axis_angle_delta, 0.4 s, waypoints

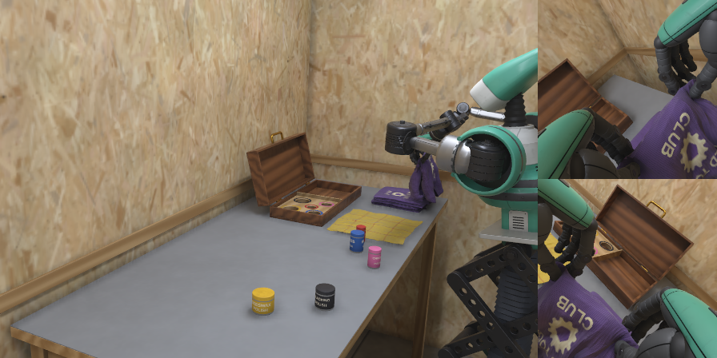R 482 -346 205, 2 19 -98, 79 60 14, 1, tips 18 45 121, 21 63 126, 4 60 126, -13 54 122, -27 56 109. L 448 -220 203, 11 -15 -98, -98 13 -13, 2, tips 18 -44 122, 19 -62 126, 5 -60 126, -12 -53 122, -28 -54 109. Base. Camera -492 1742 690, 64 -73 -26, -75 -66 2

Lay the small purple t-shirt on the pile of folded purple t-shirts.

right position: 10.9 2.9 -10.0; rotation: -0.60 0.80 -0.05 7.2; gripper: 0.0; thumb: 0.1 2.3 -1.2; index: -0.1 -2.0 -0.8; middle: 0.1 -1.0 -0.5; ring: 0.0 0.0 0.0; little: 0.0 0.0 0.0
left position: 10.7 2.9 -10.1; rotation: 0.07 1.00 0.02 7.4; gripper: 0.0; thumb: 0.2 -2.5 -1.3; index: 0.0 2.2 -0.8; middle: 0.0 1.1 -0.5; ring: 0.0 0.0 0.0
base: 0.0 0.0 0.0
